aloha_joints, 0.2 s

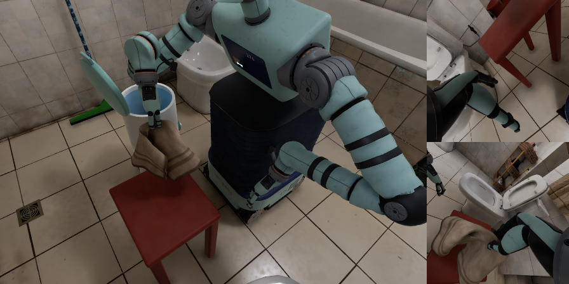R joints 70 31 -25 129 98 -123 55, 492 -22 706, 2 0 -100, 45 89 0, 2, tips 13 28 105, 18 41 105, 2 43 106. L joints 27 75 -78 144 131 89 -106, 270 241 450, -13 0 -99, -99 0 13, 81, tips 13 10 103, 18 -89 104, 3 -90 105. Torso joints 13. Camera 667 466 1185, -42 -53 -74, -81 59 3
[0.475, 1.304, -1.362, 2.509, 2.290, 1.554, -1.842, 1.00, 0.013, 0.010, 0.103, 0.018, -0.089, 0.104, 0.003, -0.090, 0.105, 1.223, 0.544, -0.432, 2.250, 1.703, -2.150, 0.954, 0.02, 0.013, 0.028, 0.105, 0.018, 0.041, 0.105, 0.002, 0.043, 0.106, 0.013]

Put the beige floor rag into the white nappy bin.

[0.475, 1.304, -1.362, 2.509, 2.290, 1.553, -1.842, 1.00, 0.013, 0.010, 0.103, 0.018, -0.089, 0.104, 0.003, -0.090, 0.105, 1.311, 0.696, -0.370, 2.309, 1.942, -2.143, 1.019, 0.00, 0.018, 0.068, 0.082, 0.014, 0.014, 0.088, 0.005, 0.028, 0.097, 0.013]
